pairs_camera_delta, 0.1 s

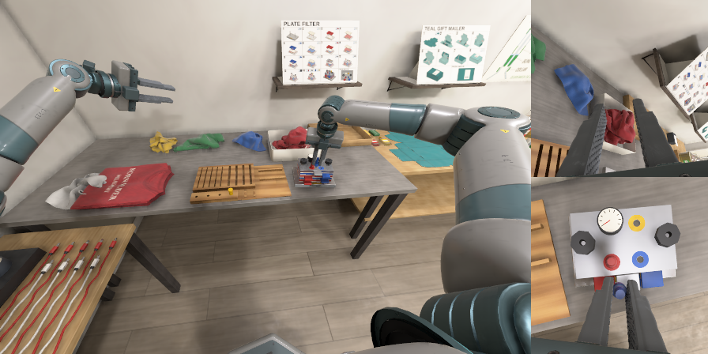R 227 -66 778, 6 57 82, 97 18 -19, 16. L -355 -306 653, 52 -24 82, 44 -75 -50, 34. Base. Head -18 41. Camera 615, 0 -75 -66

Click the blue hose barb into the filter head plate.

R: position x=+38 y=-10 z=+36 rotation rx=+0.4 ry=+1.1 rz=+0.3 grip=-8 | L: position x=-1 y=+0 z=+2 rotation rx=-0.1 ry=+0.0 rz=+0.0 | base forward=+0 left=+0 turn_left=+0.0
